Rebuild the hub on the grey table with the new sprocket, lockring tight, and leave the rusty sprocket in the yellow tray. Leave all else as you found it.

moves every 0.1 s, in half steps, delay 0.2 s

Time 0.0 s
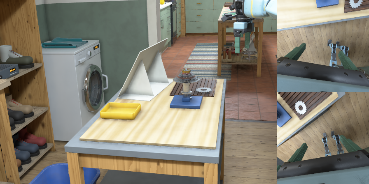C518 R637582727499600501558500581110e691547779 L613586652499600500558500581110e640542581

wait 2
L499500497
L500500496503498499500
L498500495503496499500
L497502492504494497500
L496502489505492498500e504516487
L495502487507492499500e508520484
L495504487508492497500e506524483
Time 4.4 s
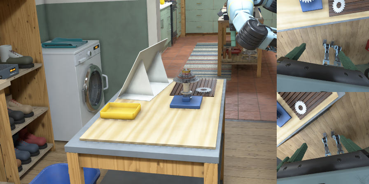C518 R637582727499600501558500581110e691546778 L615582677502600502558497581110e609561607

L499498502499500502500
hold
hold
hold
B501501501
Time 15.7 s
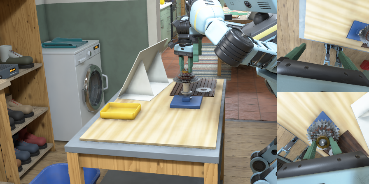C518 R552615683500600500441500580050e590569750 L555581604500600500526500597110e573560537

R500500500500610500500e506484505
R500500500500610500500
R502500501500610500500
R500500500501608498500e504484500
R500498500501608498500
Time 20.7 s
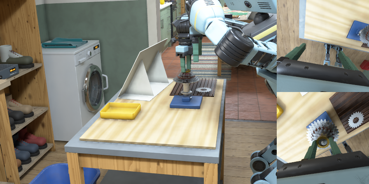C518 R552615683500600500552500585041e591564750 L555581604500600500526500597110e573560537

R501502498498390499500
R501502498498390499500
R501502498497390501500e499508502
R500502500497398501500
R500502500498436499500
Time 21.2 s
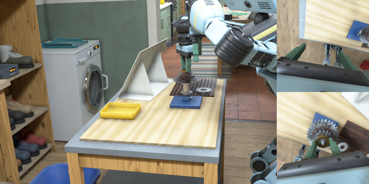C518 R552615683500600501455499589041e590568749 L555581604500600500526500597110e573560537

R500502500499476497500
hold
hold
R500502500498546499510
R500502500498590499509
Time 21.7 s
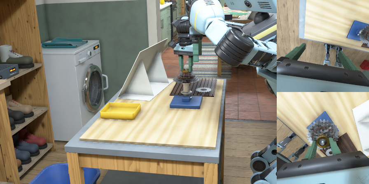C518 R552615683500600501424500565041e590569749 L555581604500600500526500597110e573559537

R500502500501610498500
R500500500501610498500e503486499
R501500498501610498500
R500498500500610500500
R500498500500610500500e504480500
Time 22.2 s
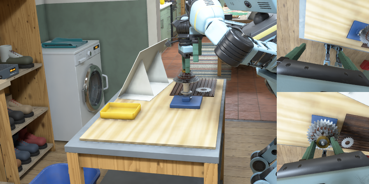C518 R552615683501600500508500600050e591567750 L555581604500600500526500597110e573560537

R500500500500608500500
R500500500500608500500
R500500500501610498500
R500498500501610498500
R500500500500610500500e504478496
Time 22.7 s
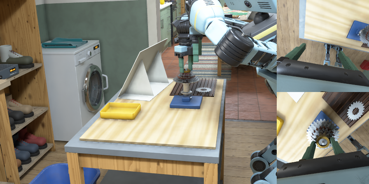C518 R552615683500600499584501554050e592563750 L555581604500600500526500597110e573560537

R500500500500610500500
R500500500501610498500
R500500500503610499500
R500500500502608501500e505476494
R500500500500608500500
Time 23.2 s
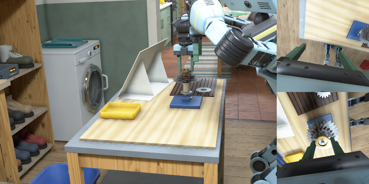C518 R552615683500600500590500456050e593559749 L555581604500600500526500597110e573560537

R500500500500610500500
R500500500501610498500e506476492
R500498500501610498500
R500500500500610500500
R500500500502608501500
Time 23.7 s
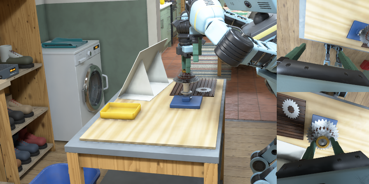C518 R552615683500600500510500400050e594553747 L555581604500600500526500597110e573560537

R500500500503608499500e507472486
R500500500501610498500
R500500500500610500500
R500500500500610500500
R500500500501608498500e512468481
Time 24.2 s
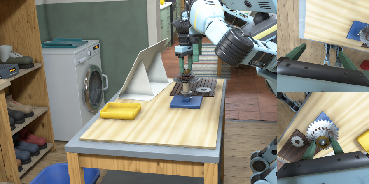C518 R552615683500600501420500440050e596546745 L555581604500600500526500597110e573559537

R500500500501602498500
R500498500500564500500
R500500500500516500460
R500500500500458500460
R500500500500412500460
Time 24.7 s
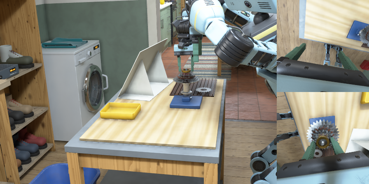C518 R552615683500600500401500514050e599539741 L555581604500600500526500597110e573560537

R500500500500392500490
R500500500499390502490
R498500499497390501490
R498500499497390501500e493526514
R498500499497390501500
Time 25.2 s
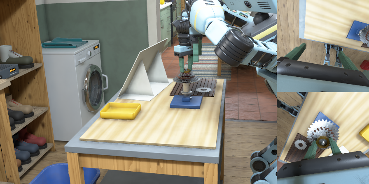C518 R553615683500600501430501429041e596547745 L555581604500600500526500597110e573560537

R498500499499390502500
R498500499497392501500
R498500499497390501500e496520509
R498500499497390501500
R498500499497390501500
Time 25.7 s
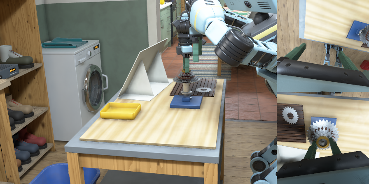C518 R553615683500600501514501401041e594552747 L555581604500600500526500597110e573560537

R498500499496390500500
R499500497496390500500e496518507
R499500497497390501500
R499500497497390501500
R499500497498390499500
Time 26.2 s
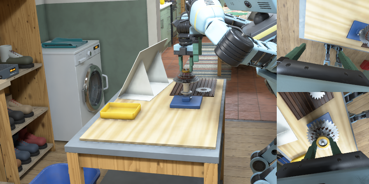C518 R552615683499600500592501460041e593558749 L555581604500600500526500597110e573560537

R499500497498390499500
R499500497498390499500e496516500
R499500497498390499500
R501500498498390499500
R501500498497390501500e497512501
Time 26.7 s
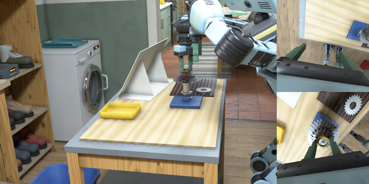C518 R552615683500600500582500558041e592563750 L555581604500600500526500597110e573560537

R501500498497390501500
R501500498497390501500
R501500498497390501500
R501500498498390499500e498508499
R501500498498390499500
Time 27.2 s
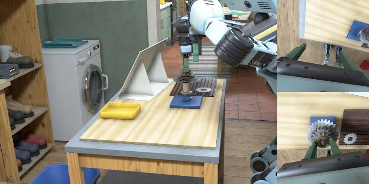C518 R552615683500600500494500600041e591567750 L555581604500600500526500597110e573560537

R500500500497398501500
R500500500497436501500
hold
hold
hold
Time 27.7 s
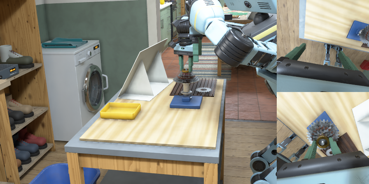C518 R552615683500600500424500565041e590570750 L555581604500600500526500597110e573560537

R500500500499544497510
R500500500501590498509
R500500500500608500500e504486502
R501500498500610500500
R500500500501610498500
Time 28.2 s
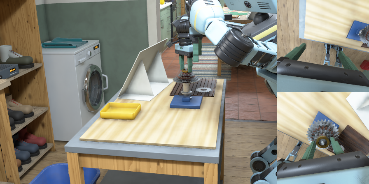C518 R552615683500600500467500594050e591568750 L555581604500600500526500597110e573560537

R500500500501610498500e505484503
R500498500500610500500
R500498500500610500500
R500500500500610500500
R500502500501610498500e504484500
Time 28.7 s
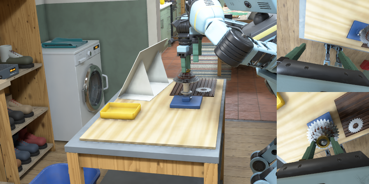C518 R552614683500600500556500583050e591565750 L555581604500600500526500597110e573560537

R500500500501608498500
R500498500502608501500
R500500500502610501500e505480498
R500500500500610500500
R500500500500610500500
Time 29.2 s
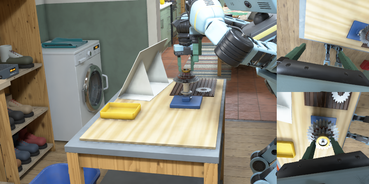C518 R552614683499600500600501496050e592561749 L555581604500600500526500597110e573560537

R500500500501610498500e505478494
R500500500501608498500
R500500500500610500500
R500500500500610500500
R500498500502610501500e507472490
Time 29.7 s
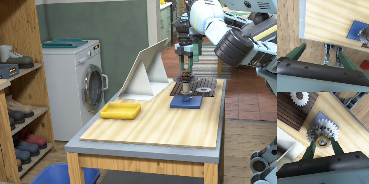C518 R552615683500600500549500413050e594555748 L555581604500600500526500597110e573560537

R500500500503608499500
R500500500501608498500
R500500500501610498500
R500500500500610500500e509470487
R500500500500610500500
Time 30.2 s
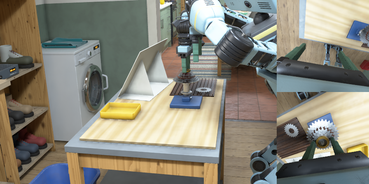C518 R552614683500600501442500418050e596548746 L555581604500600500526500597110e573560537

R500498500500608500500
R500500500501608498500
R500500500501602498500
R500500500501564498500
R500500500500516500460
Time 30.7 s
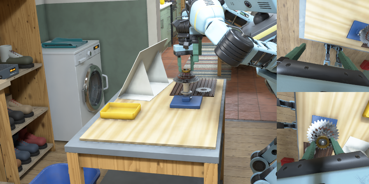C518 R552614683500600500400500496050e598542743 L555581604500600500526500597110e573560537

R500500500500458500460
R500500500500414500460e495516511
R499500502499394502490
R499500502499390502490
R497500501499390502490
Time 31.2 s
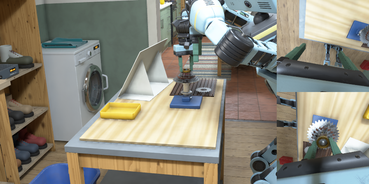C518 R553614683500600501407500463041e597543743 L555581604500600500526500597110e573560537

R497500501497390501500
R497500501497390501500
R497500501499392502500e496520512
R498500499498390504500
R496500498497390501500
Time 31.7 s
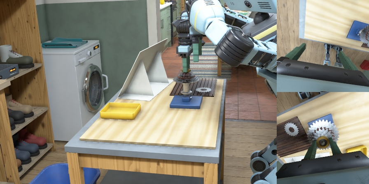C518 R553614683500600501473501404041e595550746 L555581604500600500526500597110e573560537

R496500498497390501500
R496500498497390501500e496518507
R496500498497390501500
R497500496496390500500
R497498496496390500500
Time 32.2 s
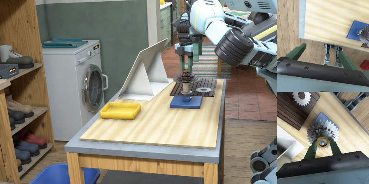C518 R553614684499600501575501434041e593556748 L555581604500600500526500597110e573560537

R499498497496390500500e496518504
R499498497498390499500
R499498497498390499500
R499498497498390499500
R499498497498390499500e497512501
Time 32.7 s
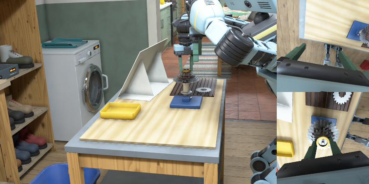C518 R552614684500600500598500520041e592561750 L555581604500600500526500597110e573559537

R499498497497390501500
R501498498497390501500
R501498498497390501500
R501498498497390501500
R501498498497390501500e498506499
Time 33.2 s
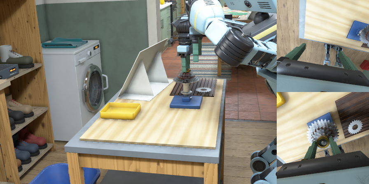C518 R552614683500600500534500594041e591565750 L555581604500600500526500597110e573559537

R501498498497390501500
R501498498498390499500
R500498500498398499500
R500498500498436499500
hold
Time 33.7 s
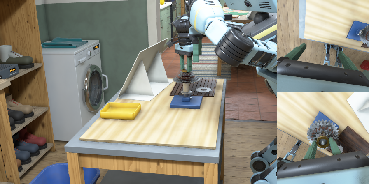C518 R552614683501600501438500578041e590569749 L555581604500600500526500597110e573559537

R500498500498496499500
hold
hold
R500498500498546499510
R500498500500590500509
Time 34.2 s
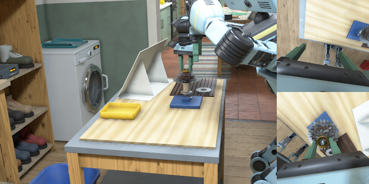C518 R552614683500600501424500565041e590570749 L555581604500600500526500597110e573559537

R500500500501606498500e504482500
R501502498501606498500
R500500500500608500500
R500498500500608500500
R502500501500608500500
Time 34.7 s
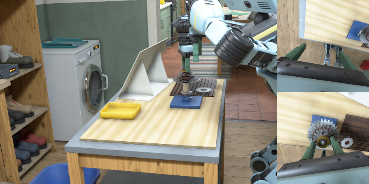C518 R552614683501600500496500600050e591567749 L555581604500600500526500597110e573560537

R500500500500608500500e505484503
R500500500500608500500
R500500500500608500500
R500500500501608498500e504482497
R500500500501606498500
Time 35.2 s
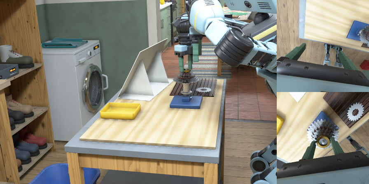C518 R552614683500600500582500557050e592564750 L555581604500600500526500597110e573560537

R500500500500606500500
R500500500500608500500
R500500500500608500500e506476496
R500500500501608498500
R500500500501608498500
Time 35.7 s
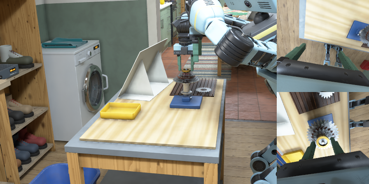C518 R552614683499600499588500452050e593558749 L555581604500600500526500597110e573560537

R500500500503608499500
R500500500502606501500
R500500500500608500500e508474493
R500498500500608500500
R500498500501600498500
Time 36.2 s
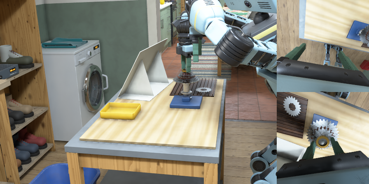C518 R552614683499600500517500401050e594554748 L555581604500600500526500597110e573559537

R500500500501562498500
R500500500500516500460
R500500500500458500460
R500500500499412502460
R498500499499394502490e494522508
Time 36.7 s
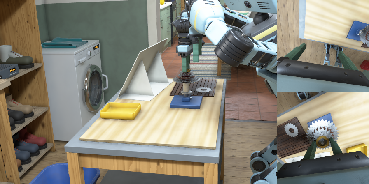C518 R552614683500600500465500407042e595550746 L555581604500600500526500597110e573560537

R498500499499390502490
R500500500497390501490
R500500500498390499500e496518507
R500500500498390499500
R498498499498392499500
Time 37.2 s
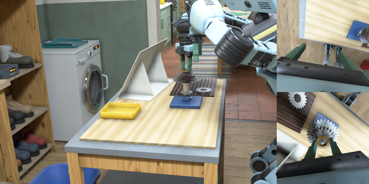C518 R552614683499600500559501419041e594555748 L555581604500600500526500597110e573560537

R498498499497392501500
R498496499497390501500e497516505
R498496499498390499500
R498496499498390499500
R498494499498392499500
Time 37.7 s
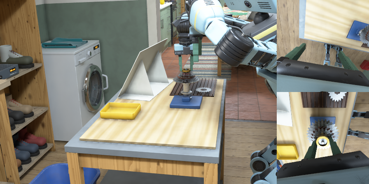C518 R552614683500600500598501518041e592561750 L555581604500600500526500597110e573559537

R498494499498390499500e496510498
R498492499499390502500
R498492499499398502500
R498492499499436502500
R500500500500476500500
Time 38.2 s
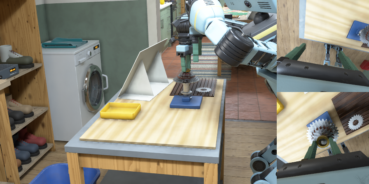C518 R552614683500600500546500589041e591565750 L555581604500600500526500597110e573559537

hold
hold
R501494498 L499500515500500500477
R501486498 L498500535500502500500
R501476503 L498500559500504500500
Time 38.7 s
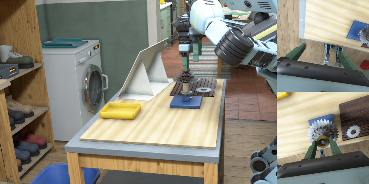C518 R552613683500600500528500596041e591566750 L555581604500600500526500597110e573559537

R501472507 L497500579500504500500
R502476523 L496500594500504500500
R505486545 L496502603500506500500e462472582
R507502571 L497502606500506500500
R510516588500498500500e539510566 L497500606502506501500
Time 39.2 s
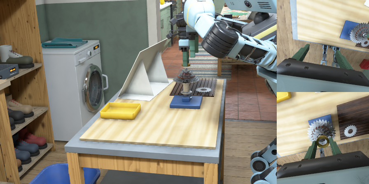C518 R553607686500600500528500596041e592563751 L554581624500600500529500596087e565555551

R513526596e547516572 L495506605502506501500
R513530596e550518570 L496514603
R510534588 L497524601500504500500
R508532578501498498500 L497534597500506500500
R508540564 L495546591502506501500
